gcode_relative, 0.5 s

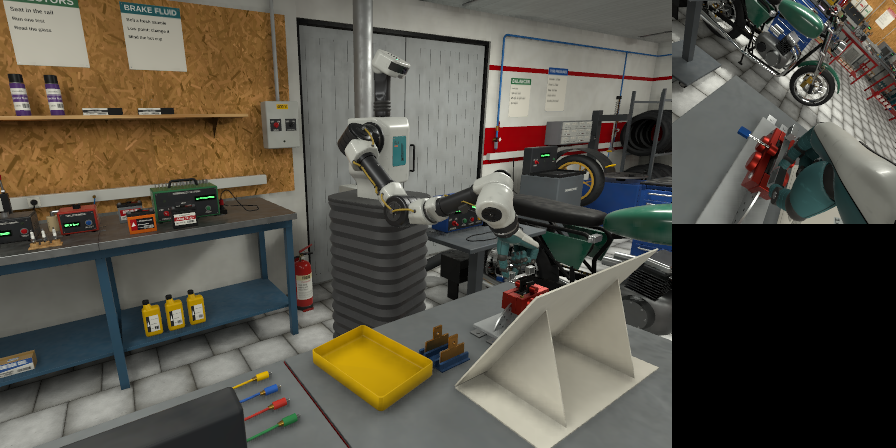R 579 -229 156, 0 0 -100, 28 96 0, 8, tips 15 30 124, 15 64 125, 6 44 68, -10 40 60, -21 40 55. Base. Camera 892 -1188 533, -68 69 -25, 72 69 -3

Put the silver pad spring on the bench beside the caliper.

G91 G1 X-85.2 Y-62.9 Z-42.5 A0.0 B0.0 C0.0 S0.0
M100 (middle) 0.1 1.1 -4.5
M100 (ring) 0.1 0.5 -1.3
M100 (little) -0.6 0.5 -2.4
